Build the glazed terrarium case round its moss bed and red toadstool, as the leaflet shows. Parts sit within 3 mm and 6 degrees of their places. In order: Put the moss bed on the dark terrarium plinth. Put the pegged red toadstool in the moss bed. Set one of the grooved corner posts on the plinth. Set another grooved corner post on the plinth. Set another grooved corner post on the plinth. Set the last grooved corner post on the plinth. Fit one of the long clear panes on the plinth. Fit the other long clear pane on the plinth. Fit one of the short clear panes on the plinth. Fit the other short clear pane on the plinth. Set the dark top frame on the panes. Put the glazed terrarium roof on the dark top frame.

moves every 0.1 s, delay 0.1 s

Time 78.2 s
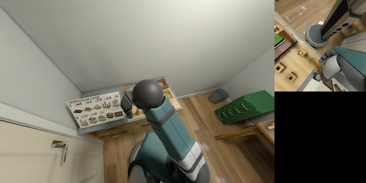C556 R481699327485580558520560423026t515519624i515575626m506543574e507562287 E528556

Ri500493500
Rt500504500i500493499
Rt500504500i500493499
Rt500504500i500493500
Rt501504499i501495499m500500499
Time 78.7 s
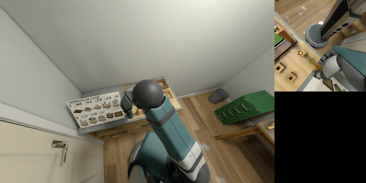C556 R481699327485580558520560423016t515524625i515566626m506543574e507562287 E528556

Rt501509498i502491498m500500497
Rt501513497i502487496
Rm500500497
Rt501513497i502486496m500500497
Rm500500497
Rm500500497
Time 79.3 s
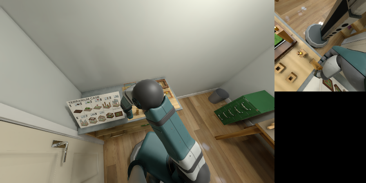C556 R481699326486580558520560422013t515527624i516566626m506544570e507562287 E528556

hold
R500499500m500500497
R500497500
R500496498
R499496496m500500497
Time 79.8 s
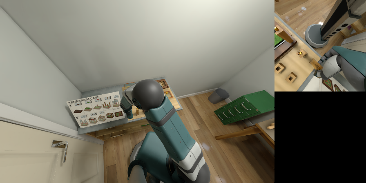C556 R481698326486580558520560422012t515527624i516566626m506544566e507561286 E528556

R499496493
R500497492
R500498491i501486496m500501499
R500499490
R499500489
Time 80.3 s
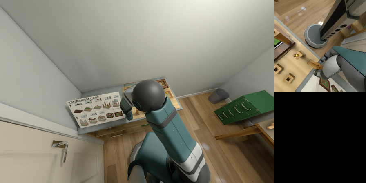C556 R481697322485580558520560422010t516529624i515563625m506544563e507559283 E528556

R499500488
R499501487t500511497
R500502486
R500503487
R500504488
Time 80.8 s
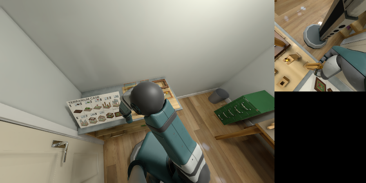C556 R481698315485580558520560423008t515530623i515561625m506545563e505558281 E528556

R499505488
R499504488
R500495491
R500482495
R500468498
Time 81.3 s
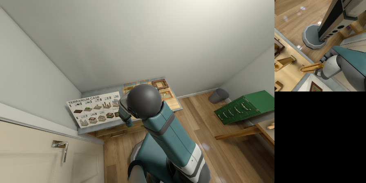C556 R480696310485580558520560423007t515531623i516561625m506545563e505556277 E528556

R501459500
R500454500
R501452501
R504453503500504501500
R508458508501511502500
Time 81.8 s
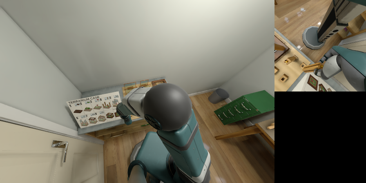C556 R481674310485580559519560423007t515531623i516561625m506545563e519542266 E528556

R517475517503524504500
R525492525504536506500
R529502529504541507500t502510498i502489497
R530504529504541507500
R531503529504541508500
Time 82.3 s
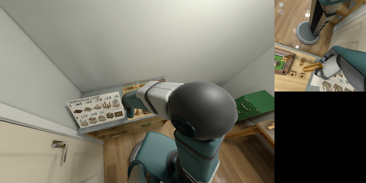C556 R493666321513576564471565429007t515531623i516561625m506545563e527539267 E528556

R531502530504541509500
R531502530504541509500
R531503530504541510500
R532502531504541510500
R532501532504540511500
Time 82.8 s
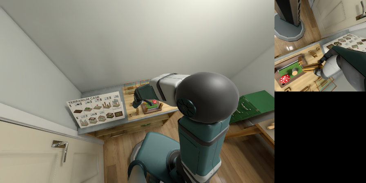C556 R510668336544577546422558477007t515531624i516561625m506545563e533540274 E528556

R533502532504540511500
R534502531504540512500
R535502532505540513500
R536501532506539514500
R537501531506539514500
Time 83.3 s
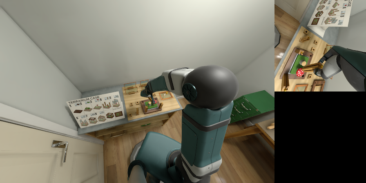C556 R527669352549586516419539543007t515531624i516561625m506545563e541543282 E528556

R538502531506539515500
R538502532507538516500
R538503531508537516500
R534512526507531514500
R526523519506523511500
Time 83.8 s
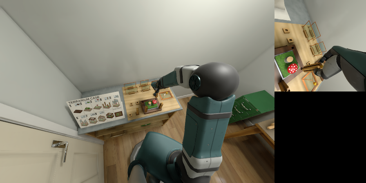C556 R546672369525597498464511593007t515531624i516561625m506545563e549548290 E528556

R515534511504513506500
R506539504502505502500
R501534500
R500525499
R500513499
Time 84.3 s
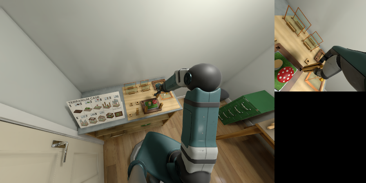C556 R550688371519598498475506597007t515531624i516561625m506545563e551559301 E528556

hold
hold
hold
hold
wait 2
R499499501499501501500
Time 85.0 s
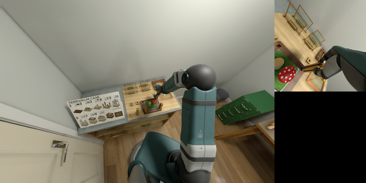C556 R550690371519598499475506597007t515531624i516561625m506545563e551560302 E528556

hold
R499500501
R500502500
R500503500
R500504500
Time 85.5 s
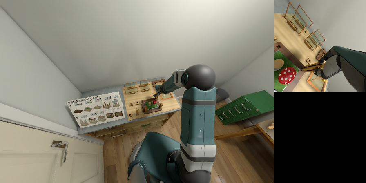C556 R550691372518598498476507597007t515531624i516561625m506545563e551560302 E528556

R500504500
R500505500
R500505500
R500506499t502510497
R500506499
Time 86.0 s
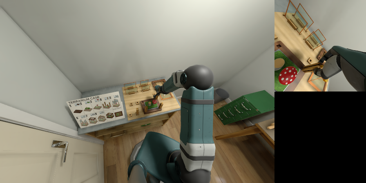C556 R550694372518598498476507597007t516531624i516561625m506545563e551562303 E528556

R499506500
R499504500
R500502500
hold
hold
hold
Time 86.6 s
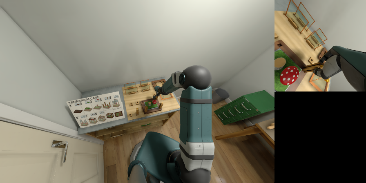C556 R550695372518598498476507597008t516530624i516561625m506545563e551563305 E528556

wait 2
Rt501505499i501494498
Rt500499500i500499500
Rt500498500i500502500
Rt500496500i500504500
Rt500494500i500507500m500500502
Ri499507500m500499505
Rt499497500m500500506
Rm500500506
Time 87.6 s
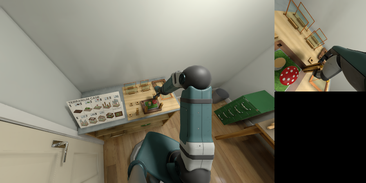C556 R550695372518598498476507597018t516524624i515569625m506544567e551563304 E528556

Rm500500506
Rt500500501m500499504
Rm500499503
Rm500500502
hold
R500497500
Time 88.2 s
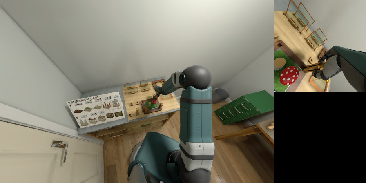C556 R550695372518598498476507597018t515524625i515570625m506543574e551563304 E528556

R500492500
R500483500
R500473499499500500500
R490472492496493497500t500493500i500506500
R471482479491481492500
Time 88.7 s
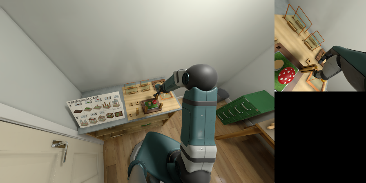C556 R548686371520598496472509596019t515523625i515571625m506544574e550557299 E528556

R456492469487470488500
R449497464485464487500
R447499462485462487500
R447499461485461488500
R447499460486460489500
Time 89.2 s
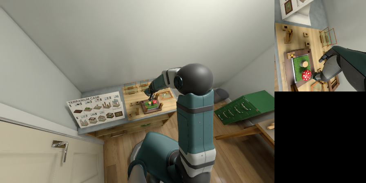C556 R522683350547588495425543549028t515517625i515576625m506544574e537552292 E528556

R447498460486459489500
R450498462487460490500
R454499464488463491500
R463502471490470493500
R476507480493480495500
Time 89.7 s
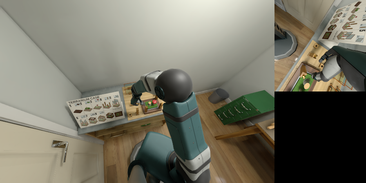C556 R501682334558581512420559490028t515517625i515576625m506544574e521553287 E528556

R488509490496489498500
hold
hold
hold
hold
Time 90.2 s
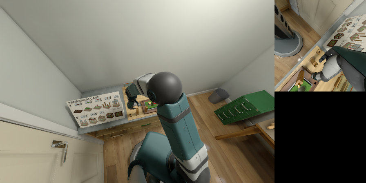C556 R498684332558580515423560481028t515517625i515576625m506544574e518555288 E528556

hold
R500511500500500500500
R500522500
R500528500
R500528500
R501524499
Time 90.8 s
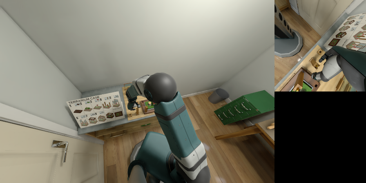C556 R498693332559580514423560480028t515517625i515576625m506544574e515562292 E528556

R501517499
R501509499
R500502500
hold
Rt500508500i500495500
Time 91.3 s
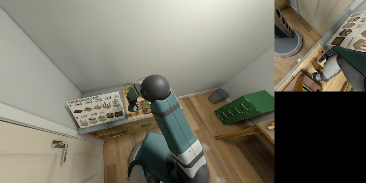C556 R498699332558580515423560481028t515517625i515576625m506544574e514565294 E528556

hold
Ri500495500
Rt500506500i500495500
Rt500505500i500495500
Rt500505500i500495500
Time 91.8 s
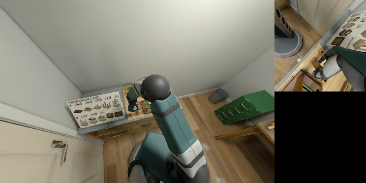C556 R498699332558580515423560481015t515526625i515570626m506544574e514565294 E528556

Rt500502499i500498499
Rt501506498i501493498m500500499
Rt501511497i502488497m500500497
Rt501512497i502487497
Rm500500497
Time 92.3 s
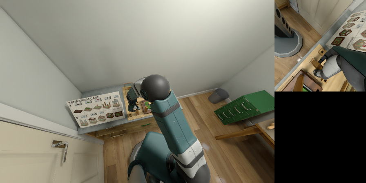C556 R498699332558580515423560481012t516529624i516568625m507544572e514565294 E528556

Rm500500497
Rm500500497
Rm500500497
hold
Rm500500497
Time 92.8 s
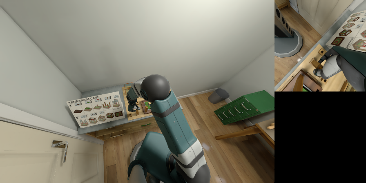C556 R498699332558580515422560481011t516530624i516568625m507544568e514564294 E528556

R501498500
R500497500
R498496499m500500497
R496496499
R494496498
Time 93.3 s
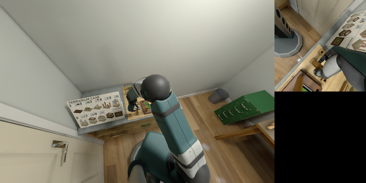C556 R497698331558580515423560481010t516530624i516568625m507544564e514564294 E528556

R492497498i501488497m500501499
R491498498
R491499497
R490499497t500510497i501489497
R489500497
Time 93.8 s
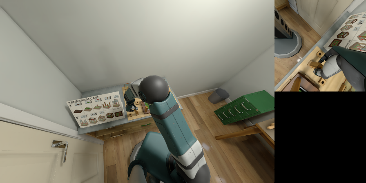C556 R493697330558580515423560481008t516531624i516565625m507545563e511564292 E528556

R488501496
R487502496
R487503497
R489504497
R490505497
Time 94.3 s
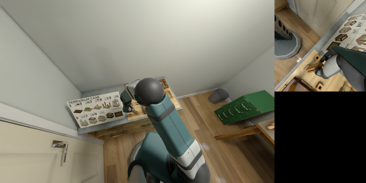C556 R486698328558580515423560480006t515533623i515564624m507545563e508566291 E528556

R490503497
R493494498
R496482499
R499469499
R500459500
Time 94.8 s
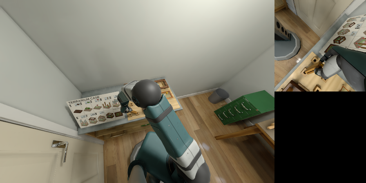C556 R482694327558580515423560481006t515533623i515564624m507545563e508562288 E528556

R500455500
R500453500
R500452500
R502454501500501500500
R506463506501508501500
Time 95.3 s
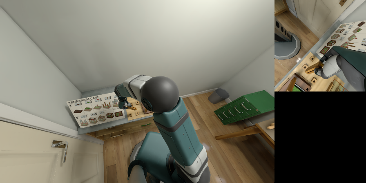C556 R482669328558580515422560481006t515533623i515564624m507545563e516549278 E528556

R511476513503517503500
R518496522507527507500
R525514528509534509500
R528523531509538511500
R529525532509538512500
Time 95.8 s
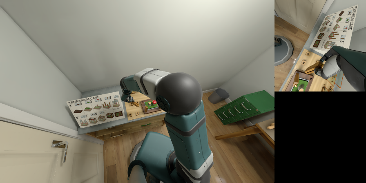C556 R491665337552585499417551522006t515533623i515564624m507545563e524547280 E528556

R530525532510538513500
R531525532510538514500
R531525531510537515500
R531526531510536516500
R530524529510534516500
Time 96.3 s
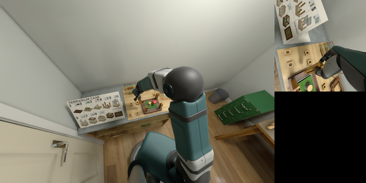C556 R505679353523596487445524580006t515533623i515564624m507545563e531552290 E528556

R528523525509529515500
R520521516507519510500
R511519508504510506500
R505511503
R502504501
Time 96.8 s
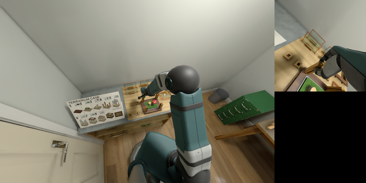C556 R513690362500600493476507597006t515533623i515564624m507545563e535558298 E528556

hold
hold
R500500500500500500500
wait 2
R501501500t502508498i502490497
R501503500
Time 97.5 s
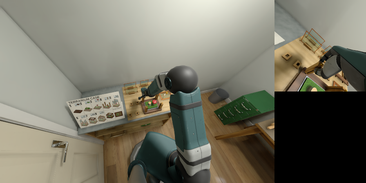C556 R513690362500600494476506597006t515533623i515564624m507545563e535559298 E528556

R501503500
R501503500
R500503500501500500500
R500503500
R500504500
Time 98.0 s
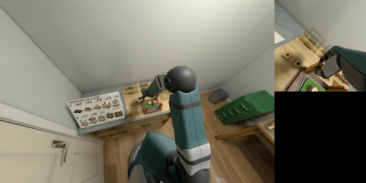C556 R514692363500600494476506597006t516533623i516563624m507545563e534560299 E528556

R500505499
R500506499
R500508499
R500509500
R500508500
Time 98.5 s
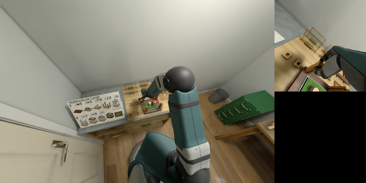C556 R514695362500600494476506597006t516533623i516563624m507545563e534562301 E528556

R500506500
hold
hold
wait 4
R500501500
R500499500
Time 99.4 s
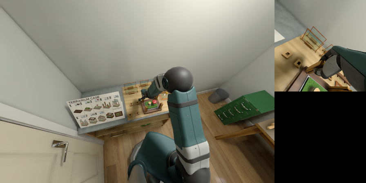C556 R514696363500600495476505597006t516532623i516562624m507545562e534562302 E528556

R500498500
R501497500
R501496500
R500496500
R500496500
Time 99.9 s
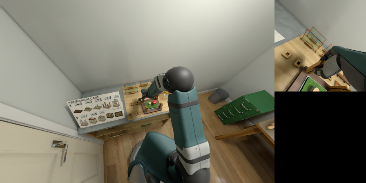C556 R514694363500600494476506597006t516532623i516562624m507545563e534561301 E528556

R500497500
R500498500
hold
hold
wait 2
Rt500510497i501492498
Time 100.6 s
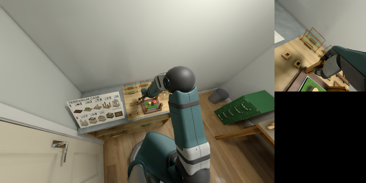C556 R514693363500600494476506597006t516532623i516562624m507545563e534561300 E528556

hold
hold
R501501499
R501502499
R501503499501499500500
